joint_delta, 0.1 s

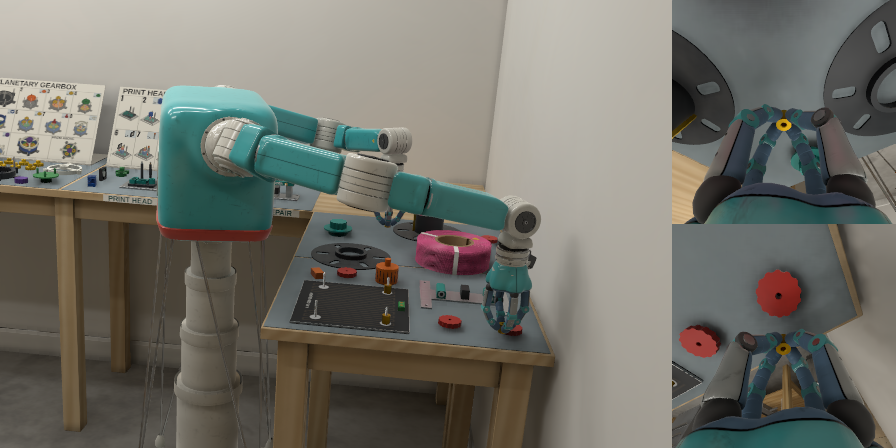R joints 67 70 -74 59 -83 77 -83, 528 -539 899, 1 0 -100, -8 -100 0, 9, tips 0 -12 123, 11 0 123, 0 11 124, -12 0 123. L joints 71 28 -59 90 -106 99 -32, 464 77 924, 0 0 -100, -21 -98 0, 9, tips 0 12 122, 12 0 123, 0 -11 123, -10 0 123. Torso joints 450. Base. Camera -92 -1798 1471, 21 94 -28, 98 -20 6

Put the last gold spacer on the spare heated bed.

R517512504509502523503491t500512493i483500489m500481489r516500490 L500500500500500500500491t500486492i476499485m500523484r525499483 B500500500
